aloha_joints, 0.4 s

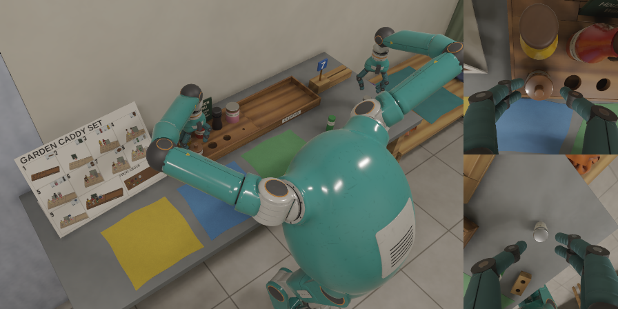R joints 84 140 -82 114 -66 71 -46, 253 -575 943, 0 -1 -100, -79 -61 1, 45, tips 0 -31 145, 12 31 147, -12 30 147. L joints 115 54 -84 91 -80 83 -37, 538 114 910, 0 -1 -100, -14 -99 1, 59, tips 0 40 145, 12 -34 146, -12 -39 146. Torso joints 412. Base. Camera -344 790 2074, 48 -47 -74, -70 -71 0
[2.005, 0.944, -1.474, 1.595, -1.394, 1.446, -0.637, 0.47, 0.000, 0.040, 0.145, 0.012, -0.034, 0.146, -0.012, -0.039, 0.146, 1.465, 2.451, -1.437, 1.995, -1.153, 1.239, -0.798, 0.35, 0.000, -0.031, 0.145, 0.012, 0.031, 0.147, -0.012, 0.030, 0.147, 0.412, 0.000, 0.000, 0.000]

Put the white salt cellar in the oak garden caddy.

[2.003, 0.944, -1.474, 1.596, -1.395, 1.444, -0.637, 0.49, 0.000, 0.040, 0.146, 0.012, -0.039, 0.146, -0.012, -0.038, 0.147, 1.465, 2.450, -1.436, 1.995, -1.154, 1.239, -0.797, 0.36, 0.000, -0.032, 0.146, 0.012, 0.031, 0.147, -0.012, 0.031, 0.147, 0.412, 0.000, 0.000, 0.000]
